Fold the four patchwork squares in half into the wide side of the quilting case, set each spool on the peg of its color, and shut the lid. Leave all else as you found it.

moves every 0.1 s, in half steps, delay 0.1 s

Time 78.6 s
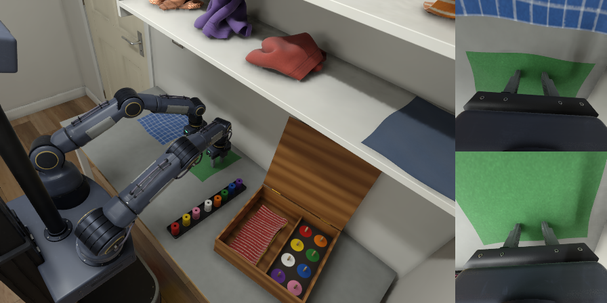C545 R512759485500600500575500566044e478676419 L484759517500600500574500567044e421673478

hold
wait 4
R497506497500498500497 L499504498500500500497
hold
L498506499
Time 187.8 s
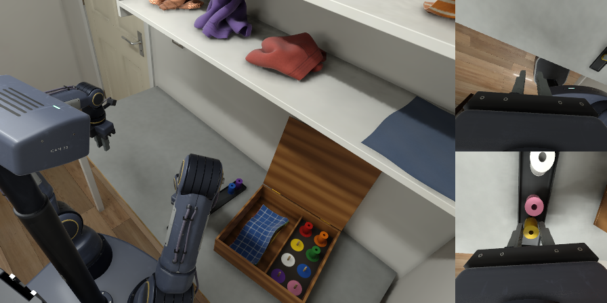C545 R483754403501600500580500440033e494632358 L402702445500600500587500451023e365625379

hold
R499498498500500500495
hold
R501500498502500499495
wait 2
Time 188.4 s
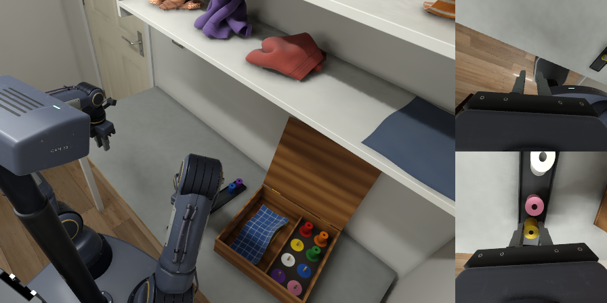C545 R483754403501600500580500440028e494632358 L402702445500600500587500451023e365625379

hold
hold
hold
R502500499
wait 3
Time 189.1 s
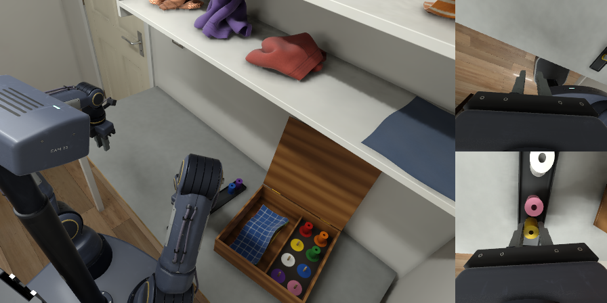C545 R483754403501600500580500440028e494632358 L402702445500600500587500451023e365625379

R501496498
R501490498
R499478498
R499468498
R499458498
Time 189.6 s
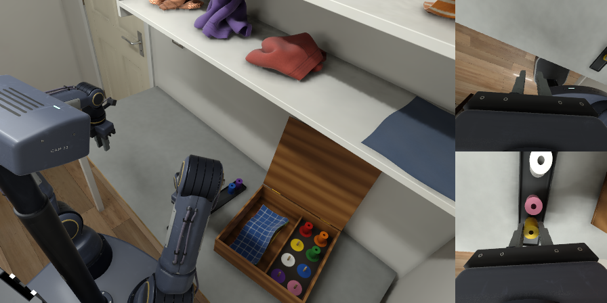C545 R483751403501600501580500440028e494631356 L402702445500600500587500451023e365625379

R499448498
R503436497
R511428495
R533426490
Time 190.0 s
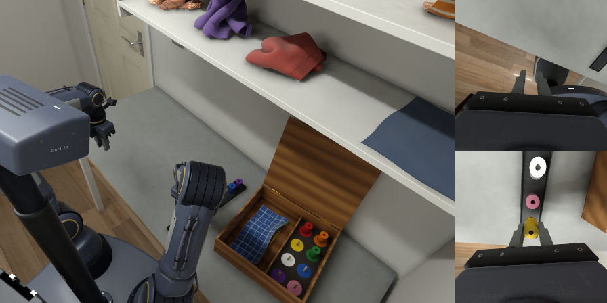C545 R483739403501600501580500440028e496628348 L402702445500600500587500451023e365625379

R554430486
R577452479
R591474477498500501500
R603490476
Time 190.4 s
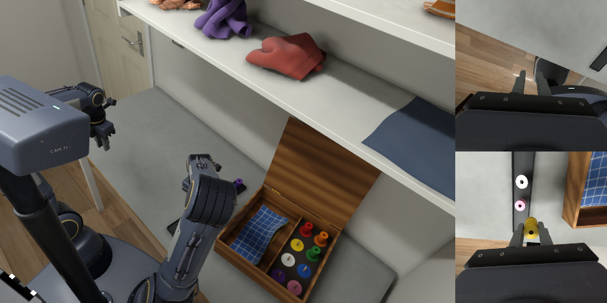C545 R496727400501600501580500440028e500625336 L402702445500600500587500451023e365625379

R603498474
R603498474
R603498474
R603498474
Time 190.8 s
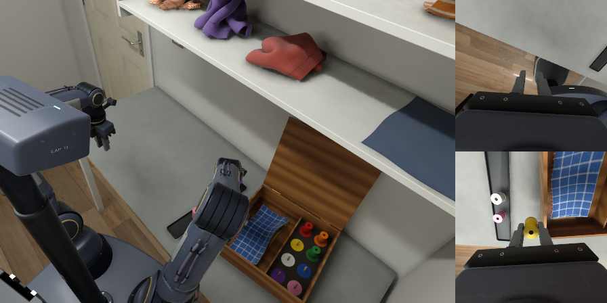C545 R517726396500600500580500440028e506625331 L402702445500600500587500451023e365625379

R601500474
R601500474
R603500476
R601498476
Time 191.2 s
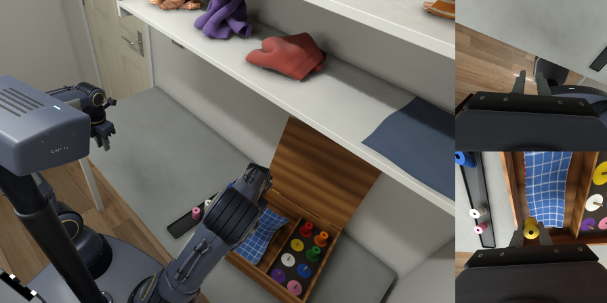C545 R539727391500600500580500440028e511627329 L402702445500600500587500451023e365625379

R601498474
R601500474
R599500475
R601500474
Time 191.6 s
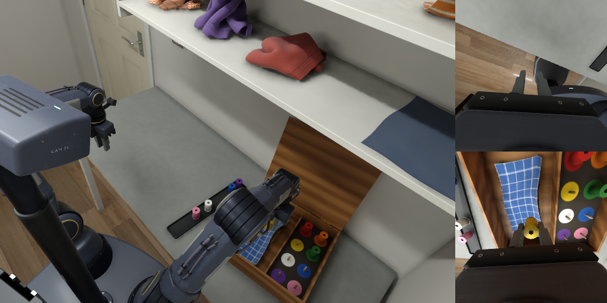C545 R560727386500600500580500440028e517630331 L402702445500600500587500451023e365625379

R593500477
R587504478
R574512482
R560520484
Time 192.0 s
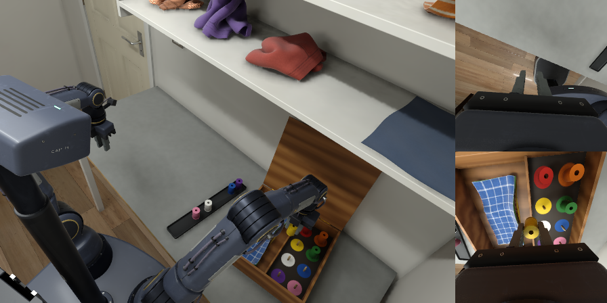C545 R580727382500600500580500440028e524635335 L403702445500600500587500451023e365625379

R545526489
R529530492
R513530496
R504520499
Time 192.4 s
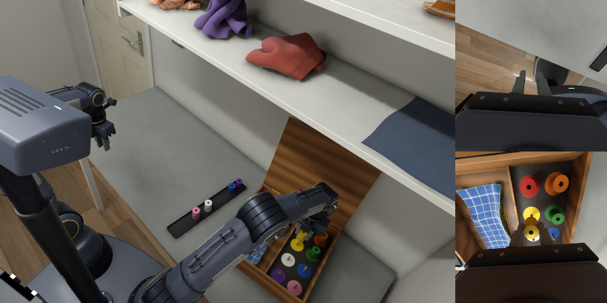C545 R588733380500600500580500440028e530641338 L403702445500600500587500451023e365625379

R499512498
R498504499
hold
hold
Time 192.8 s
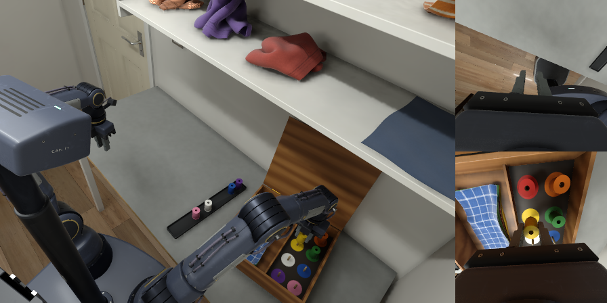C545 R588736380500600500580500440028e531642339 L403702445500600500587500451023e365625379

hold
hold
hold
R498498499
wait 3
R498500499
R498504499
R498506501
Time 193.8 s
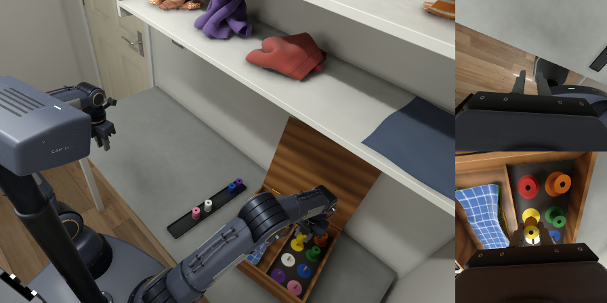C545 R588736380500600500580500440028e531642338 L403702445500600500587500451023e365625379

R498508501
R499510498
R499510498
R499510498
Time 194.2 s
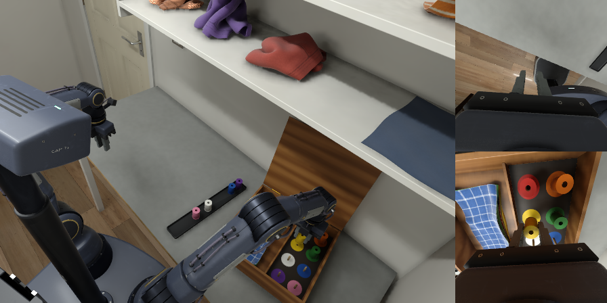C545 R588738380500600500580500440028e532643339 L403702445500600500587500451023e365625379

R498510499
R498510499
R498510499
R499510498
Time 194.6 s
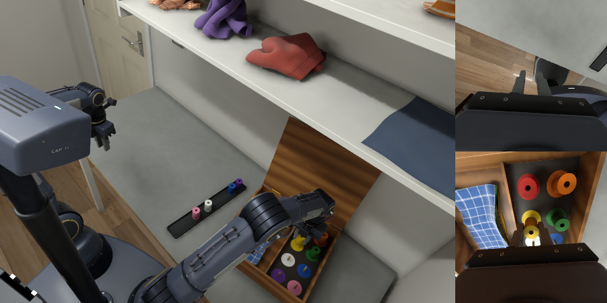C545 R588741380500600500580500440028e533643340 L403702445500600500587500451023e365625379

R499510498
R499508498
R498508499
R498510499
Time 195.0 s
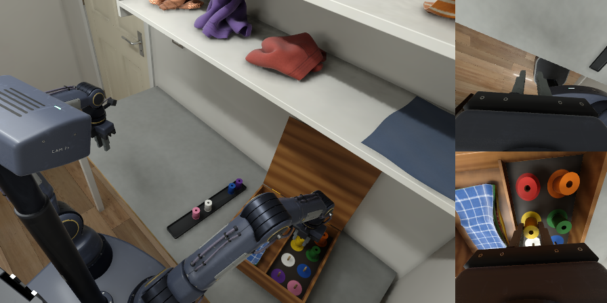C545 R588743380500600500580500440028e533644340 L403702445500600500587500451023e365625379

R499510498
R500510500
R500508500
R498506499
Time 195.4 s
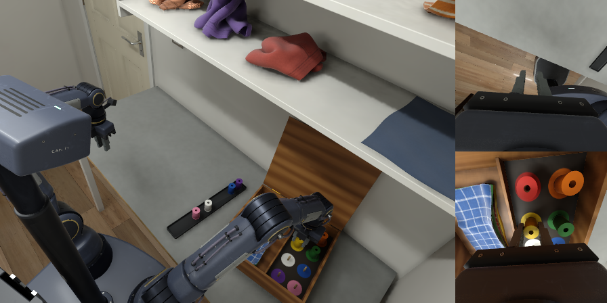C545 R588745380500600500580500440028e534645341 L403702445500600500587500451023e365625379

R499498498
hold
hold
R498498499
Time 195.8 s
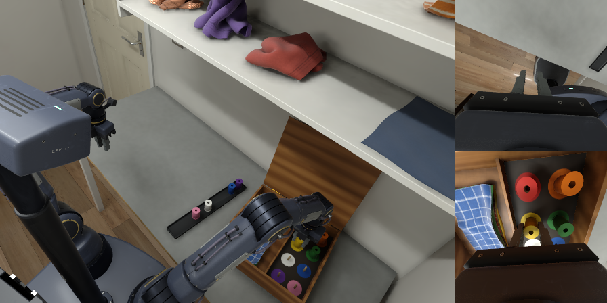C545 R588745380500600500580500440028e534645341 L403702445500600500587500451023e365625379

hold
R498498499500500500510
hold
hold
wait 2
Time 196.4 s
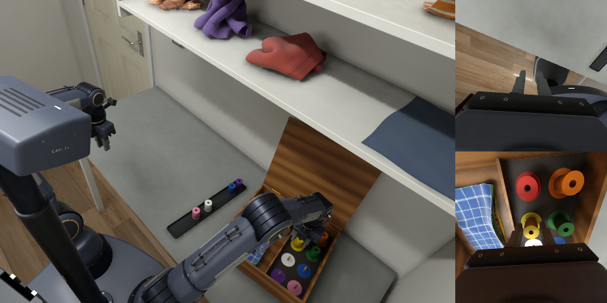C545 R588745380500600500580500440038e534645341 L403702445500600500587500451023e365625379

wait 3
R499494498
R499486498
R500474500
R498464501
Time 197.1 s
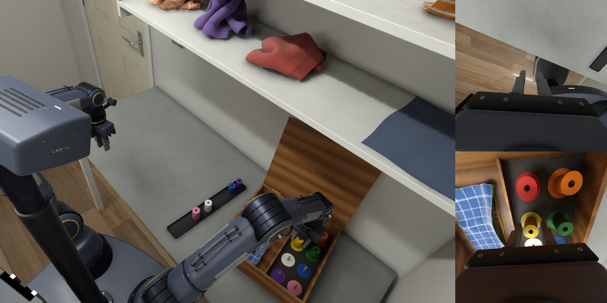C545 R588744380500600500580500440038e534645340 L403702445500600500587500451023e365625379

R493452504
R485446513
R466454533
R449468553
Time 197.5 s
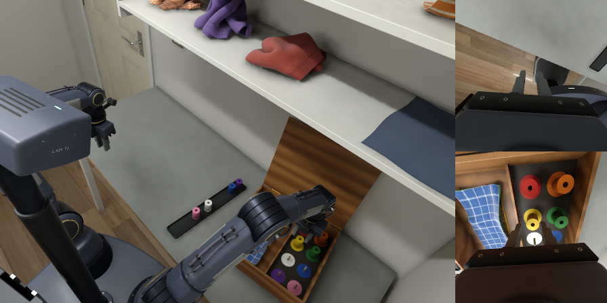C545 R587735381500600500580500440038e531641339 L403702445500600500587500451023e365625379

R436482567
R433492570
R430498573
R430500573
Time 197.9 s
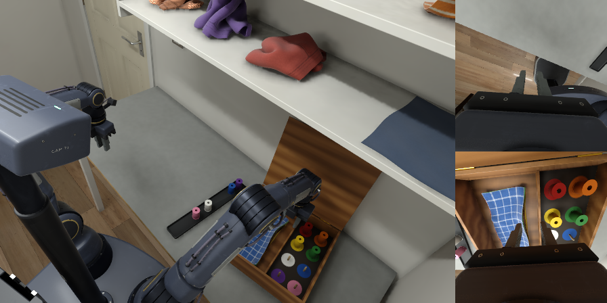C545 R575731394500600500580500440038e526639343 L403702445500600500587500451023e365625379

R432498572
R432498572
R432498572
R432498572
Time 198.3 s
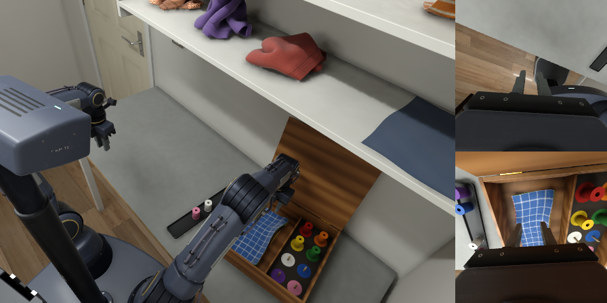C545 R561731409500600500580500440038e521639350 L403702445500600500587500451023e365625379

R430498573
R430500573
R430500573
R432500572
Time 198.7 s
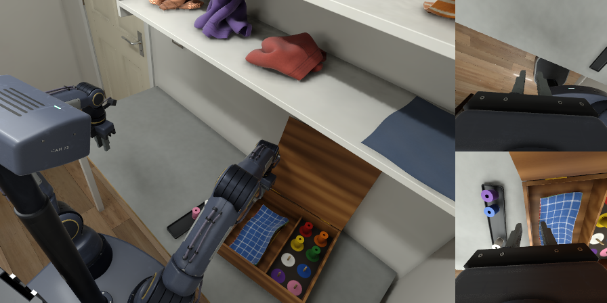C545 R547731424500600500580499440038e516641359 L402702445500600500587500451023e365625379

R435506569
R441516561
R450528550
R463536536
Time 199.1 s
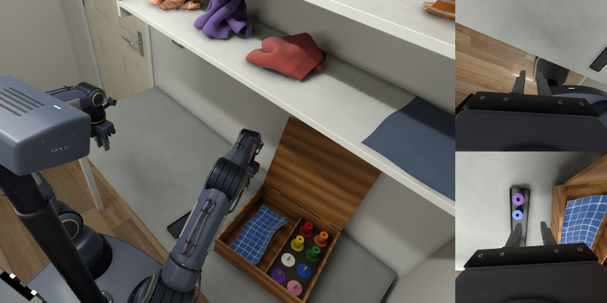C545 R533733439500600499580499440038e510646369 L402702445500600500587500451023e365625379

R479540521
R491536511
R498524501
R498516499
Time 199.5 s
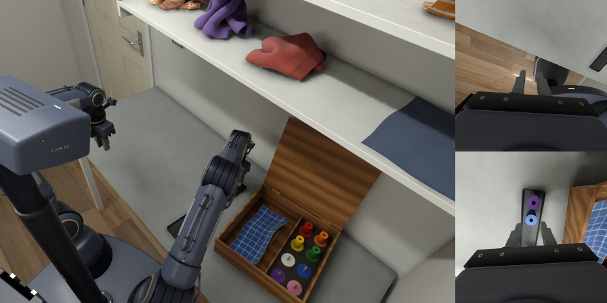C545 R528740445500600500580499440038e508651375 L402702446500600500587500451023e365625379

R499506498
hold
hold
hold
hold
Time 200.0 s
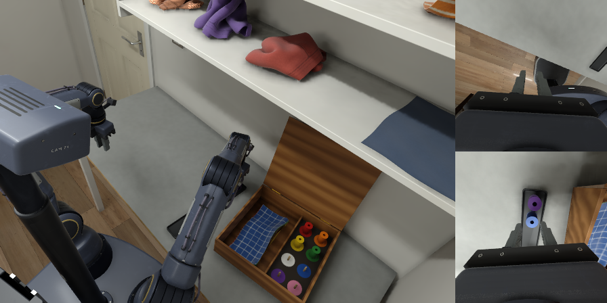C545 R527743445500600500580500440038e508652376 L402702445500600500587500451023e365625379

R501498498
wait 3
R501506496
R501514496
R501526496
R501530498
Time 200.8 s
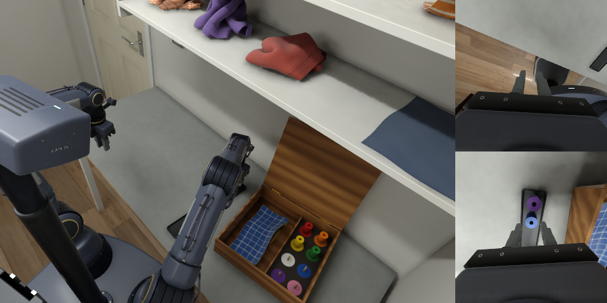C545 R528744444500600500580500440038e509652376 L402702445500600500587500451023e365625379

R501534498
R501534498
R501526498
R499518498
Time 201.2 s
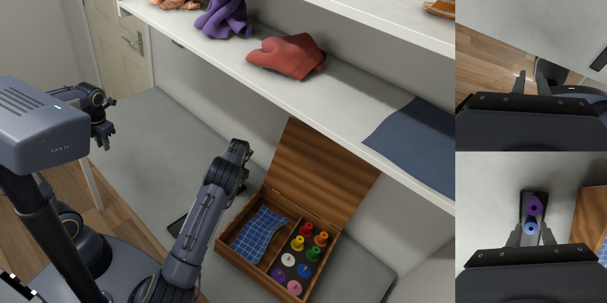C545 R528751444500600500580500440038e509655378 L402702445500600500587500451023e365625379

R499508498
R499502498
hold
hold
R499498498500500500495
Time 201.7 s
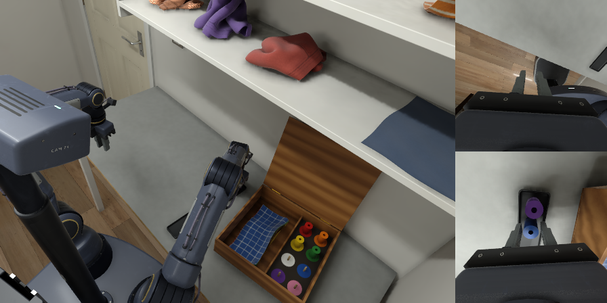C545 R528754444500600500580500440038e510656379 L402702445500600500587500451023e365625379

hold
hold
R499498498500500500495
hold
R499498498500500500495
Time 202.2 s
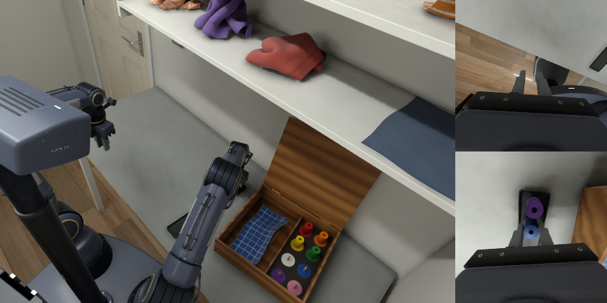C545 R528754444500600500580500440030e509656379 L402702445500600500587500451023e365625379

hold
R501498498502500499495
hold
R499498498500500500500
R499500498
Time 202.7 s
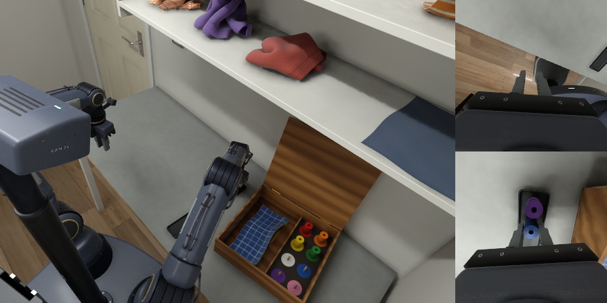C545 R528754444500600500580500440029e509656378 L402702445500600500587500451023e365625379

hold
hold
R499494498
R499488498
R499478498
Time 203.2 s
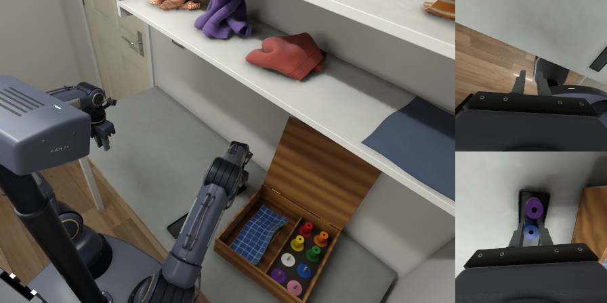C545 R528754444500600500580500440029e509656379 L402702445500600500587500451023e365625379

R501468498
R501456498
R501446498
R501436496
